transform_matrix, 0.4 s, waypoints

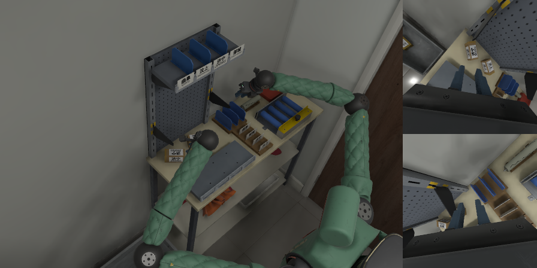R 844 -284 282, 53 7 -85, -41 -85 -33, 26. L 755 140 276, 53 -9 -84, 40 -85 34, 26. Base. Camera 9 919 1656, 43 -48 -76, -68 -73 8
right matrix: 0.741 -0.412 0.530 0.844 -0.523 -0.850 0.071 -0.284 0.421 -0.330 -0.845 0.282; gripper: 0.026
left matrix: 0.746 0.398 0.534 0.755 0.515 -0.853 -0.085 0.140 0.421 0.339 -0.841 0.276; gripper: 0.026
base: 0.000 0.000 0.000

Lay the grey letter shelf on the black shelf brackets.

right matrix: 0.551 -0.777 0.306 0.853 -0.834 -0.527 0.162 -0.334 0.035 -0.345 -0.938 0.246
left matrix: 0.556 0.771 0.311 0.688 0.831 -0.520 -0.198 0.092 0.009 0.368 -0.930 0.236
